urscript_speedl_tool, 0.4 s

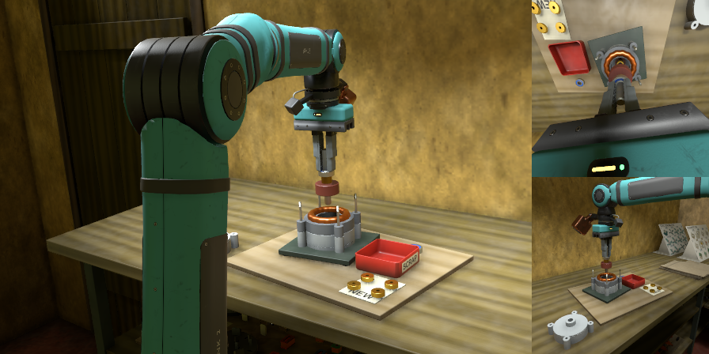R 98 319 1237, 0 100 0, -85 0 53, 13. Camera 509, -2 26 96, 100 7 0

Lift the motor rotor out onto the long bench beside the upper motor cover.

speedl(in_tool([0.004, 0.009, -0.012, 0.00, 0.00, 0.00]), a=5)
rq_move(255)
